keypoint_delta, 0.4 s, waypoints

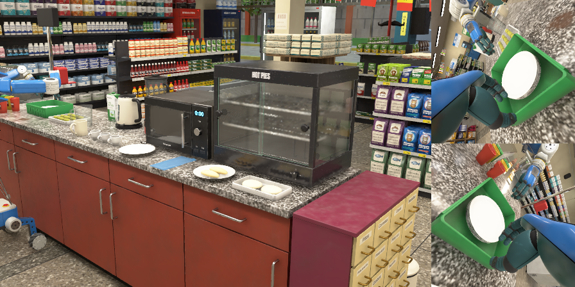R -1186 561 3300, 23 95 21, -61 -3 79, 38, tips 15 20 124, 21 73 125, 4 74 125. L -1406 563 3497, 19 95 25, -86 3 52, 38, tips 15 -20 124, 21 -73 126, 4 -73 125. Base. Camera 700, 0 27 96, 100 0 0

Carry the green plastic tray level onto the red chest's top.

R499524495512496515490500507t500500500i500500500m500500500 L495523499513495514507499490t500500500i500500499m500500500
